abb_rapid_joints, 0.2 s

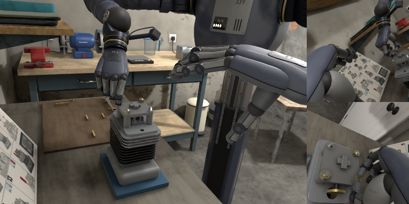R joints 87 43 -102 110 64 -45 34, 521 -80 1058, 0 0 -100, 72 70 0, 1, tips 18 36 106, 18 60 107, 7 44 67, -9 40 59, -21 40 53. L joints 52 35 -26 64 120 -87 -74, 594 196 1166, 3 -65 -76, -4 76 -65, 96, tips 15 12 123, 21 -106 124, 4 -107 125, -13 -107 121, -28 -103 103. Torso joints 836. Base. Camera 895 335 1286, -72 -58 -36, -65 76 7
T_ROB_R: MoveAbsJ [87.3,43.2,-101.8,110.1,63.5,-45.0,33.7], vmax, fine, tool0;
T_ROB_R: g_MoveTo 0.9;
T_ROB_R: Set_thumb [18.1,36.1,105.7];
T_ROB_R: Set_index [18.2,60.0,107.2];
T_ROB_R: Set_middle [6.8,44.0,66.7];
T_ROB_R: Set_ring [-9.5,39.8,59.2];
T_ROB_R: Set_little [-21.1,40.3,53.5];
T_ROB_L: MoveAbsJ [51.5,35.4,-26.3,63.7,119.9,-87.0,-73.8], vmax, fine, tool0;
T_ROB_L: g_MoveTo 96.0;
T_ROB_L: Set_thumb [15.3,12.4,122.9];
T_ROB_L: Set_index [21.3,-105.8,124.2];
T_ROB_L: Set_middle [4.4,-106.6,125.0];
T_ROB_L: Set_ring [-12.6,-106.9,121.5];
T_ROB_L: Set_little [-27.9,-103.0,103.0];
Set_torso [836.3];
Set_base [0.0,0.0,0.0];

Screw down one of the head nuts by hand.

T_ROB_R: MoveAbsJ [84.1,40.7,-98.7,114.4,47.9,-59.6,62.9], vmax, fine, tool0;
T_ROB_R: g_MoveTo 0.0;
T_ROB_R: Set_thumb [18.7,41.6,102.9];
T_ROB_R: Set_index [19.3,52.6,103.7];
T_ROB_R: Set_middle [6.8,44.0,64.7];
T_ROB_R: Set_ring [-9.5,40.9,57.1];
T_ROB_R: Set_little [-20.8,40.4,52.2];
T_ROB_L: MoveAbsJ [51.6,35.4,-26.3,63.7,119.9,-87.0,-73.8], vmax, fine, tool0;
T_ROB_L: Set_thumb [15.8,11.6,123.5];
T_ROB_L: Set_index [21.3,-106.0,124.3];
T_ROB_L: Set_middle [3.9,-106.0,125.4];
T_ROB_L: Set_little [-28.1,-104.7,102.5];
Set_base [-0.2,0.0,0.0];
